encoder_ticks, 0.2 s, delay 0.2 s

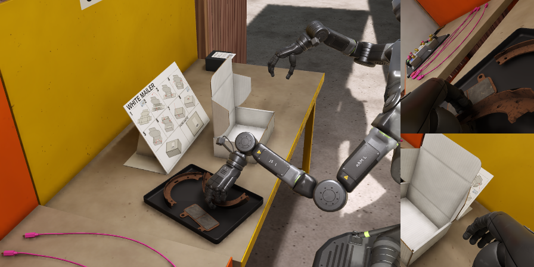R joints 51 54 -30 117 63 -72 29, 499 -211 1012, 14 23 -96, 93 31 21, 48, tips 15 15 125, 21 78 126, 4 78 125, -13 79 122, -27 80 109. L joints 34 33 -20 89 -7 -96 71, 544 440 830, 8 16 -98, -42 -89 -18, 2, tips 15 -39 121, 23 -56 124, 7 -56 123, -10 -43 56, -22 -42 51. Torso joints 273. Base. Camera 93 1512 1810, 35 -78 -52, -92 -39 -5
2623,2668,1701,3385,2766,1234,2382,48,15,15,125,21,78,126,4,78,125,-13,79,122,-27,80,109,2440,2421,1823,3059,1971,953,2853,2,15,-39,121,23,-56,124,7,-56,123,-10,-43,56,-22,-42,51,273,0,0,2048

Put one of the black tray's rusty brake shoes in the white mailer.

2623,2669,1701,3386,2766,1235,2382,48,15,15,125,21,78,126,4,78,125,-13,79,122,-27,80,109,2501,2432,1839,3137,1993,849,2783,0,17,-60,112,20,-42,118,5,-44,117,-10,-43,56,-22,-42,51,273,0,0,2048
